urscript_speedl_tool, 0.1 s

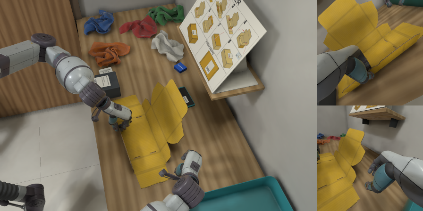R 91 1137 609, -25 88 40, 60 -18 78, 34, tips 21 31 153, 30 85 154, 6 85 154. L -183 1193 828, -13 99 -3, -97 -13 -20, 0, tips 22 -46 152, 25 -64 153, 6 -63 153. Base. Camera 1239, 0 78 63, 100 0 0

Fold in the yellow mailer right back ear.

speedl(in_tool([0.026, -0.006, 0.051, -0.30, 0.38, 0.54]), a=5) # right
rq_move(183) # right
set_thumb([0.000, 0.000, 0.000]) # right
set_index([0.000, 0.000, 0.000]) # right
set_middle([0.000, 0.000, 0.000]) # right
speedl(in_tool([0.000, -0.001, 0.006, 0.00, 0.00, 0.00]), a=5) # left
rq_move(255) # left
set_thumb([0.000, 0.000, 0.000]) # left
set_index([0.000, 0.000, 0.000]) # left
set_middle([0.000, 0.000, 0.000]) # left
set_base([0.000, 0.000, 0.00])
